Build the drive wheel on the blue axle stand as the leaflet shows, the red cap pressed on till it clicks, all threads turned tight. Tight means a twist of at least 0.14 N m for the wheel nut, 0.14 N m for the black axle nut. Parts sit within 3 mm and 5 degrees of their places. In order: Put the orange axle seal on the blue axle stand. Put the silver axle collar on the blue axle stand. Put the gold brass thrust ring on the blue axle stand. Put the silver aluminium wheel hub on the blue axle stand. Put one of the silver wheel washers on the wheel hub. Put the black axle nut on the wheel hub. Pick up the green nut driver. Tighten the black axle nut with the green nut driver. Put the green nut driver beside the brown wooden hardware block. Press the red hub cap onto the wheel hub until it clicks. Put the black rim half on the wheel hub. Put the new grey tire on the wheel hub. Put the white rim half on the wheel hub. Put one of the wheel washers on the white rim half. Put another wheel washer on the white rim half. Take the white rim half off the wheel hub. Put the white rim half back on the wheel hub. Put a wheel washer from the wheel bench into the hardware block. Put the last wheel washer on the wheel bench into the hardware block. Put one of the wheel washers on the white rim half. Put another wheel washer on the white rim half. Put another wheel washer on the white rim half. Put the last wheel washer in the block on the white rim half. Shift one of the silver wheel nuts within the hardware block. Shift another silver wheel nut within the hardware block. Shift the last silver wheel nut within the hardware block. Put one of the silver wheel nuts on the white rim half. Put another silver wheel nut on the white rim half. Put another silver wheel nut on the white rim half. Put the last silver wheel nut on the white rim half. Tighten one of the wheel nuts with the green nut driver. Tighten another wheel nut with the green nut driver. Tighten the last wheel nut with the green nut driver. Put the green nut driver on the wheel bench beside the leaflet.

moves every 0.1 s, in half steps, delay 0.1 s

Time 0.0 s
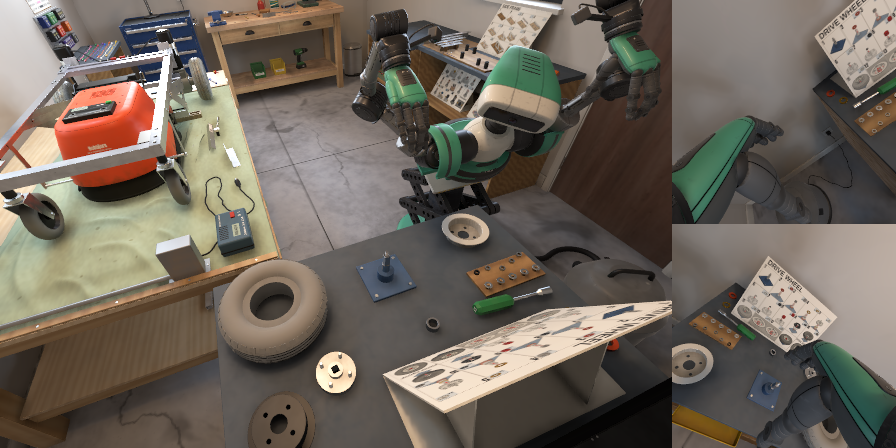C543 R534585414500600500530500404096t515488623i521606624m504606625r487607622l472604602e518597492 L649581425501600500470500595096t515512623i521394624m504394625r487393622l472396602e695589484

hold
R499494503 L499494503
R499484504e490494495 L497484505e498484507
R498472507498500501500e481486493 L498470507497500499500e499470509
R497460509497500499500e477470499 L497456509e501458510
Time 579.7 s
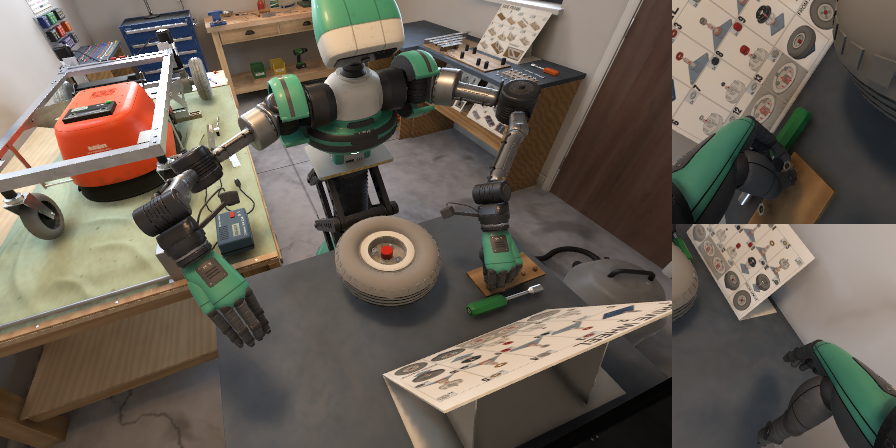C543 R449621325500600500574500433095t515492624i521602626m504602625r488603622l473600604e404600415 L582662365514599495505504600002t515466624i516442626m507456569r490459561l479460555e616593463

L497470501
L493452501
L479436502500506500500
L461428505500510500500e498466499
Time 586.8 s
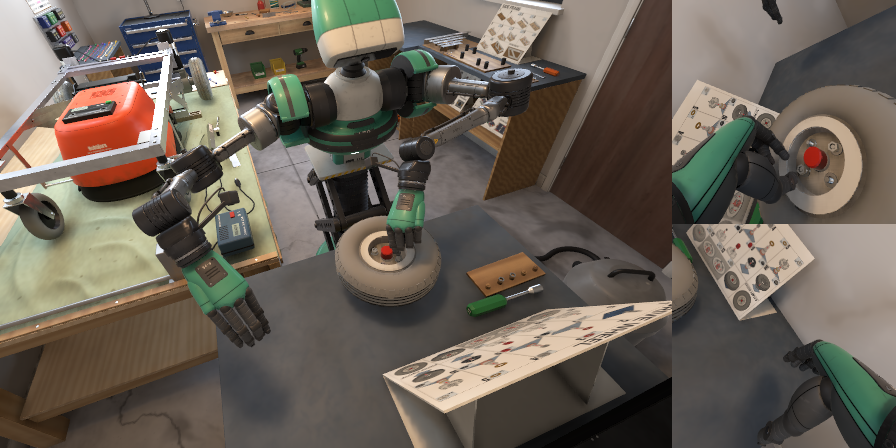C543 R449621325500600500574500433095t515492624i521602626m504602625r488603622l473600604e404600415 L527635374511599490542505591008t515470624i515437625m507457574r490460566l479461560e602580449

hold
hold
L504476500t500501500i500499500
L515456500
L544456500500498500500
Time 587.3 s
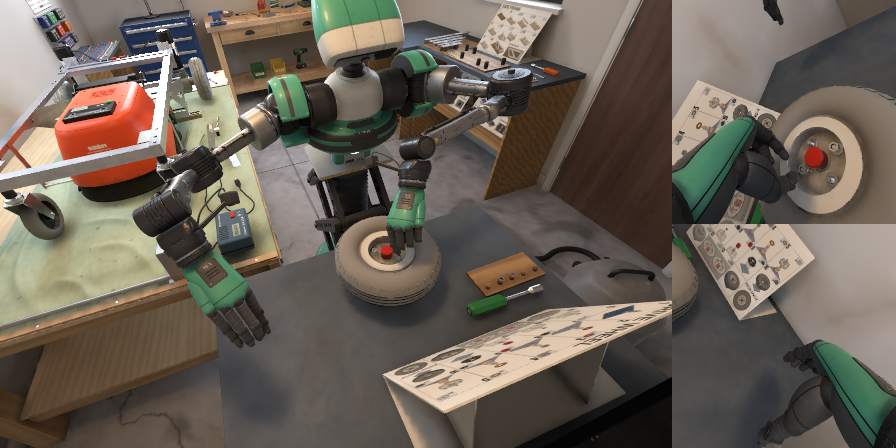C543 R449621325500600500574500433095t515492624i521602626m504602625r488603622l473600604e404600415 L527634374511599490542504591008t515470624i515437625m507457574r490460566l479461560e602580450

L575474498
L600490496500498500500e543500545
L612500495500498500500
L614508494
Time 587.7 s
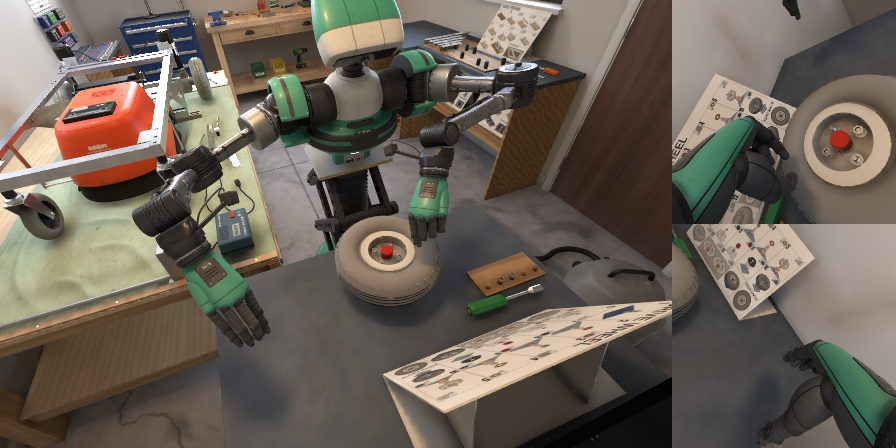C543 R449621325500600500574500433095t515492624i521602626m504602625r488603622l473600604e404600415 L541628373511599490541505591009t515471624i515436625m507457574r490460566l479461560e609579456

L614516496500496500500
L610530494
L605542494501496498500e524522535
L598560495e519520530
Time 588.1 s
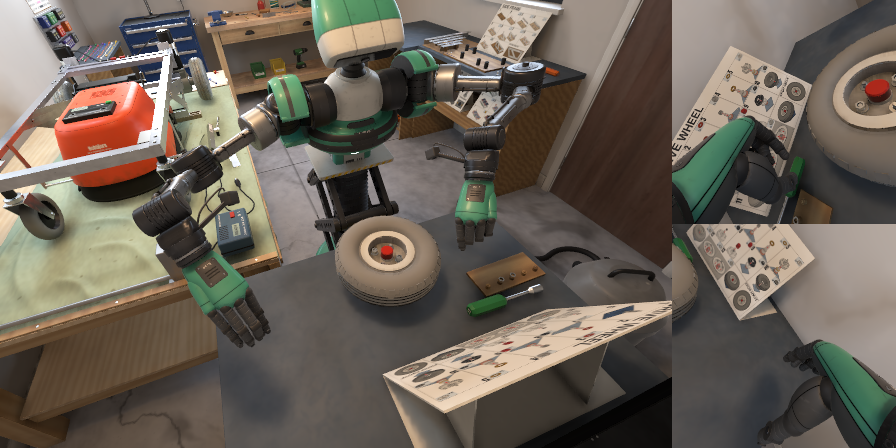C543 R449621325500600500574500433095t515492624i521602626m504602625r488603622l473600604e404600415 L564631370511599490539505592009t515471624i515436625m507457574r490460566l479461560e618583466

L589570496500498500500
L584578498500496500500
L576576496
L551568498
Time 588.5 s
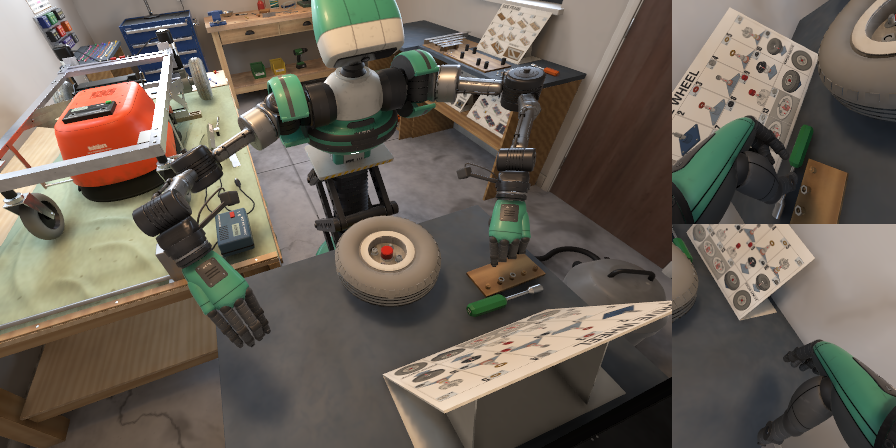C543 R449621325500600500574500433095t515492624i521602626m504602625r488603622l473600604e404600415 L583645369511599491537504593009t515471624i515436625m507457574r490460566l479461560e622589471

L524554500
L507530499
hold
hold
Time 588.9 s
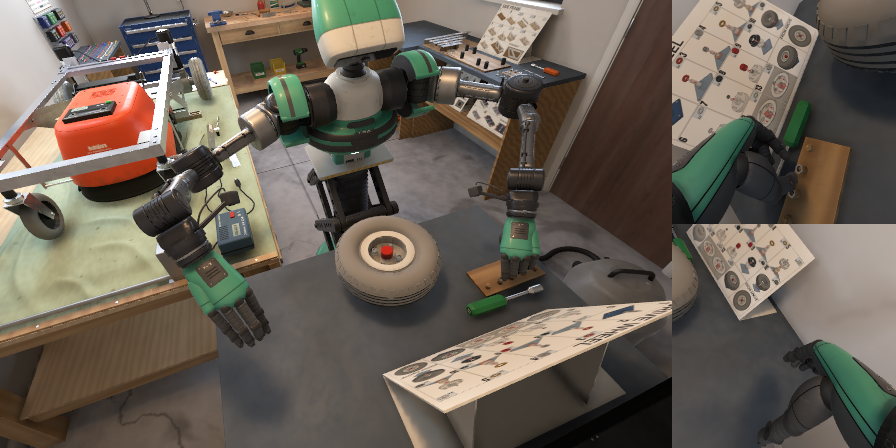C543 R449621325500600500574500433095t515492624i521602626m504602625r488603622l473600604e404600415 L590656368511599491537504593009t515471624i515436625m507457574r490460566l479461560e622594472

L499498502
L499500502500498500500
L500506500500490500500
L500512500498482499500
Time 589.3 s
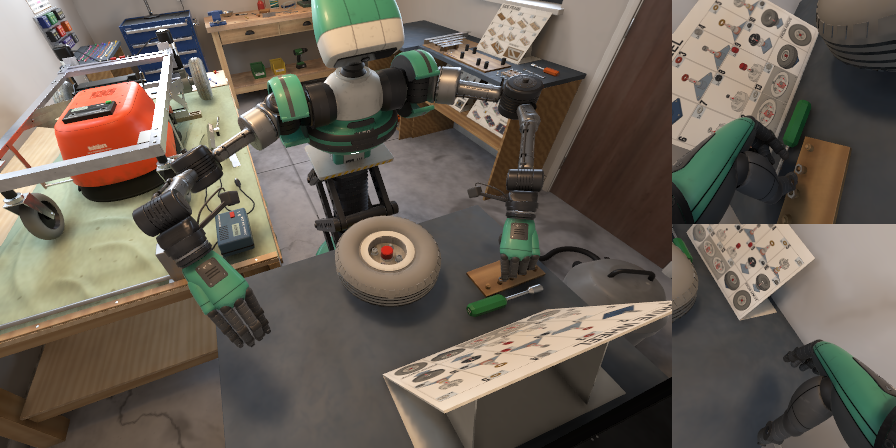C543 R449621325500600500574500433095t515492624i521602626m504602625r488603622l473600604e404600415 L590657368511599491536504593009t515471624i515436625m507457574r490460566l479461560e622594472

L497518501498480499500
L499520502500480500500
L499522502
L500520500500496500500e498500495
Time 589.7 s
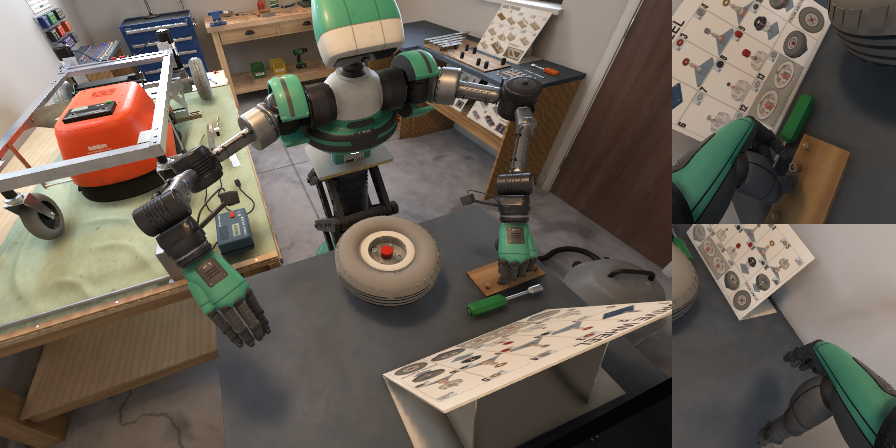C543 R449621325500600500574500433095t515492624i521602626m504602625r488603622l473600604e404600415 L590660368513599493522504597009t515471624i515436625m507457574r490460566l479461560e622595471

L500514500
hold
hold
hold
Lt500499500i500502500
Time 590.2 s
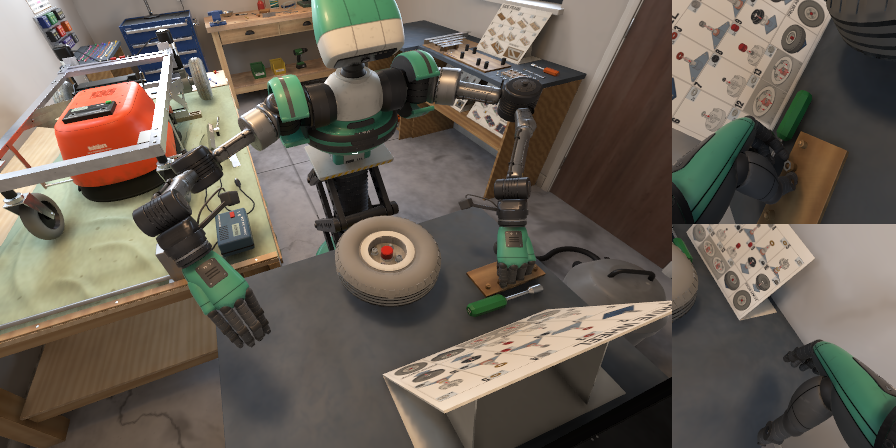C543 R449621325500600500574500433095t515492624i521602626m504602625r488603622l473600604e404600415 L590663368513599493522504597009t515471624i515436625m507457574r490460566l479461560e621595471

Lt500496500i500504500
hold
Li500504500
Lt500497500i500504500
Li500504500
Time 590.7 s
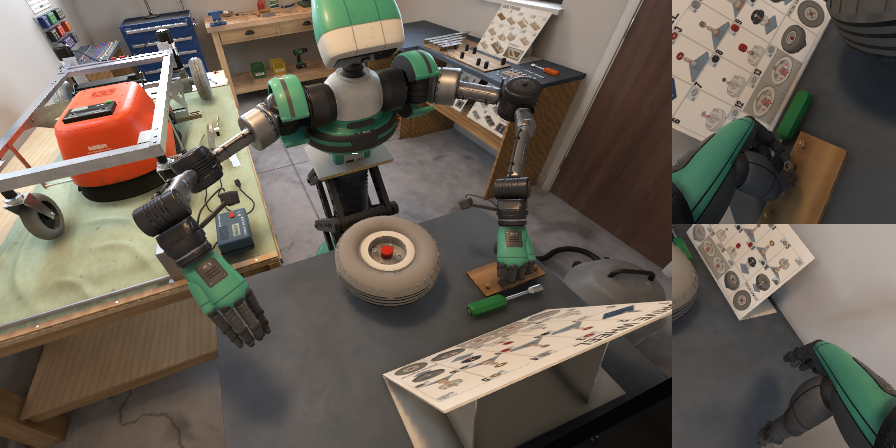C543 R449621325500600500574500433095t515492624i521602626m504602625r488603622l473600604e404600415 L590663368513599493522504597004t515467624i516440625m507457574r490460566l479461560e621595471

Lt501500500i500501500
Lt501497499i501504498m500500499r500499498l500500498
Lm500500497r500500497
Lt500495499i501505499l500500497
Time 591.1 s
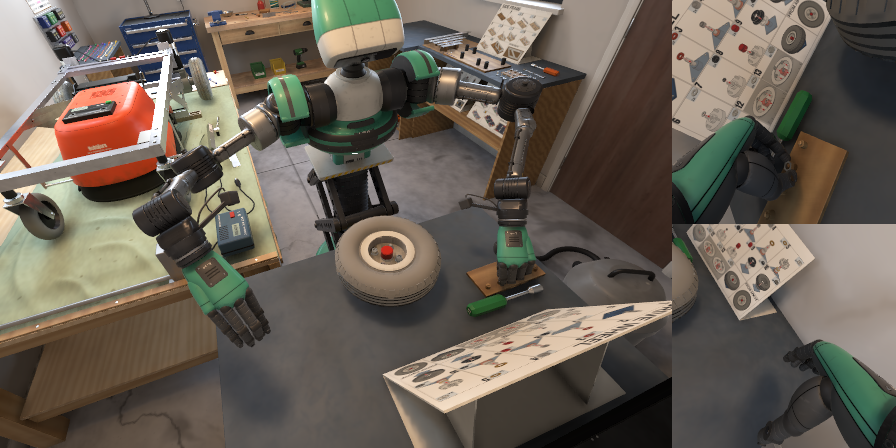C543 R449621325500600500574500433095t515492624i521602626m504602625r488603622l473600604e404600415 L590663368513599493522504597003t515467624i516442625m507457574r490460565l479461559e621595471

Lm500500497r500500497
Lm500500497l500499498
hold
hold
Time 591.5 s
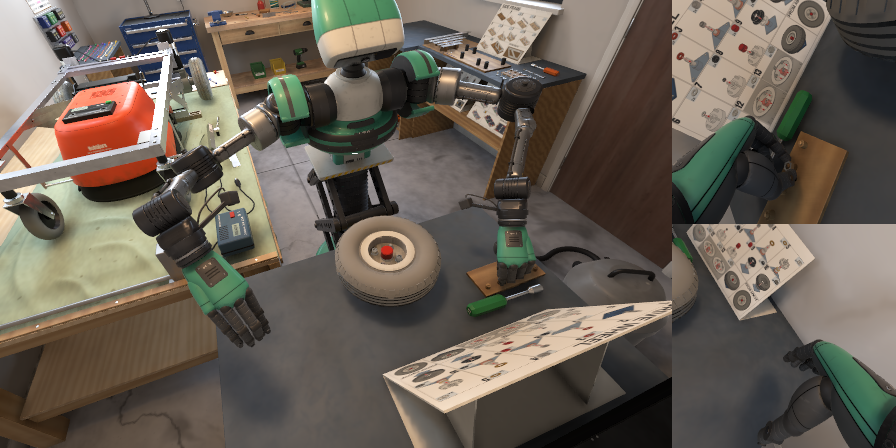C543 R449621325500600500574500433095t515492624i521602626m504602625r488603622l473600604e404600415 L590663368513599493522504597002t515467624i516442626m507457570r491460562l479461556e621595471

Lr499499499l500500499
hold
L500496500
L500494500
L500490500
L500486500
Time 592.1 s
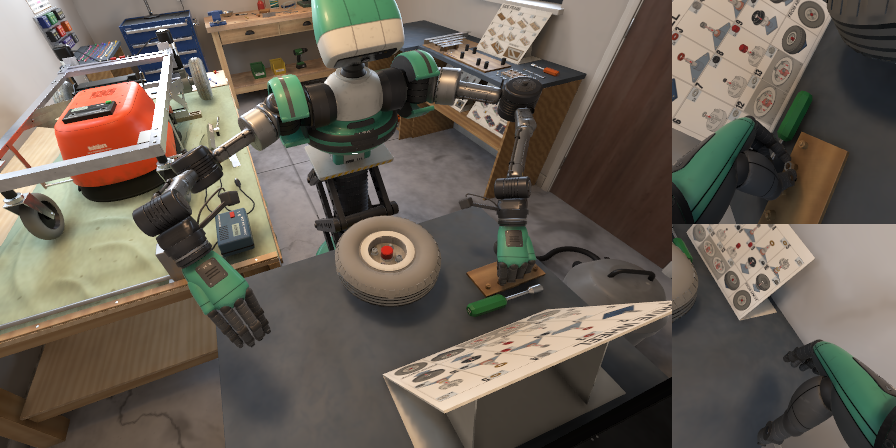C543 R449621325500600500574500433095t515492624i521602626m504602625r488603622l473600604e404600415 L590662368513599493522504597002t515467624i516442626m507457569r490459561l478460555e621595471

L497470501500498500500
L490452502500494500500
L474442504500482500500
L457442507500472500500
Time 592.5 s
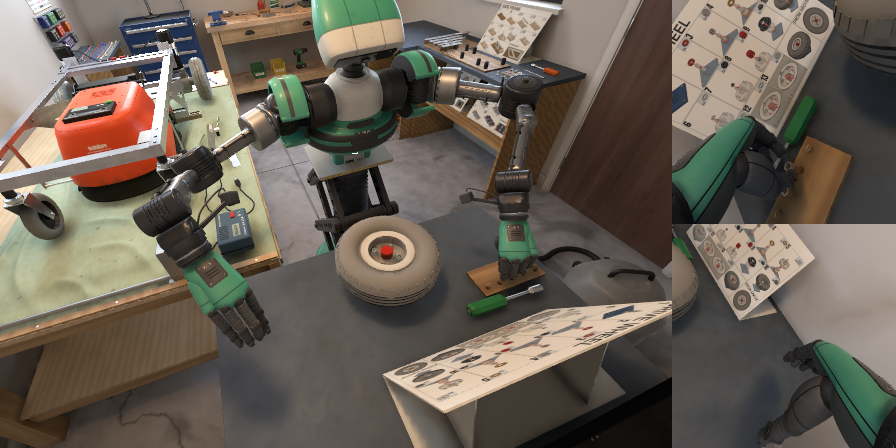C543 R449621325500600500574500433095t515492624i521602626m504602625r488603622l473600604e404600415 L589657368513599493520504598002t515467624i516442626m507457569r490459561l478460555e622593471

L448448510500466500500
L443452510500464500500
L443454510502462501500e477472463
L442454512502462501500e472470459
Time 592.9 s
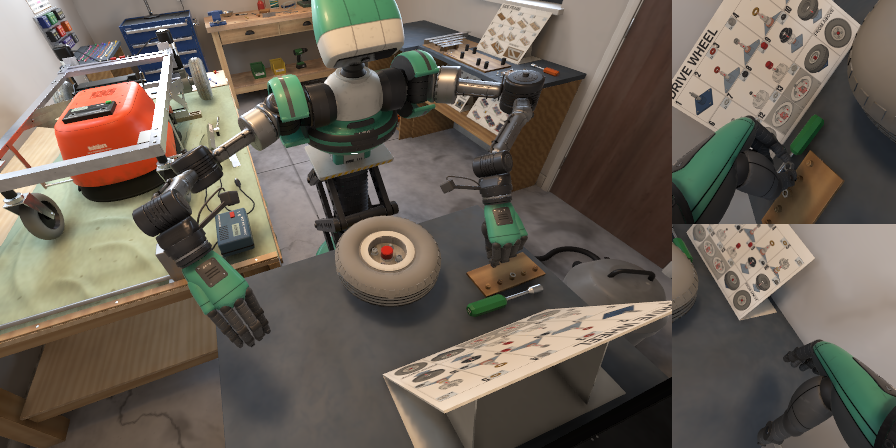C543 R449621325500600500574500433095t515492624i521602626m504602625r488603622l473600604e404600415 L580646370514599495498505600002t515467624i516442626m507457569r490459561l478460555e619589468

L442456512502462501500e467474455
L441462511502464501500e464476453
L439466510500464500500
L436470511500462500500
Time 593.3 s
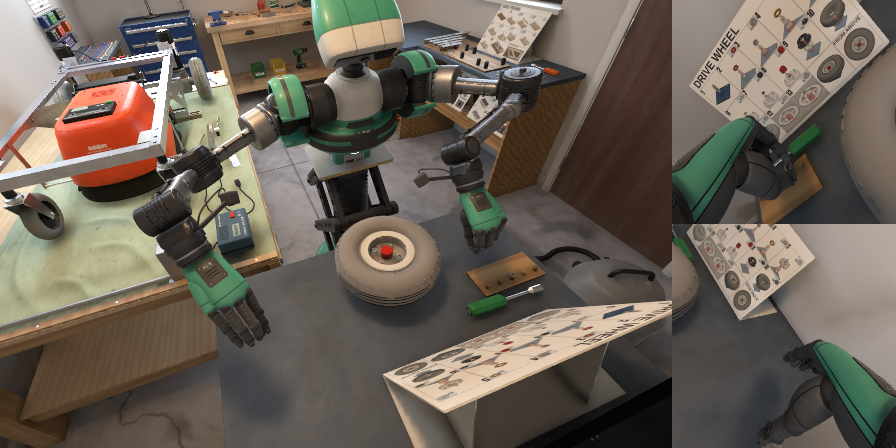C543 R449621325500600500574500433095t515492624i521602626m504602625r488603622l473600604e404600415 L568637373514599500471504596002t515467624i516442626m507457569r490459561l478460555e613583459

L435478513502462501500
L433482512502462501500
L432488511502464501500
L431494513502464501500
